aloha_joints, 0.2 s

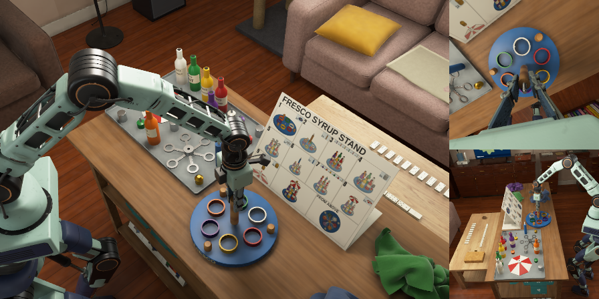R joints 7 43 3 91 -3 45 -14, 577 -48 142, 2 0 -100, 20 -98 1, 24. Torso joints 364. Base. Camera 376 -715 1184, 16 63 -76, 97 -26 -1
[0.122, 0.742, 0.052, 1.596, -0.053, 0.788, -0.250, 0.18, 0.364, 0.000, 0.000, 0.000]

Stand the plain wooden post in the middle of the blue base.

[0.121, 0.754, 0.051, 1.597, -0.054, 0.776, -0.249, 0.00, 0.364, 0.000, 0.000, 0.000]
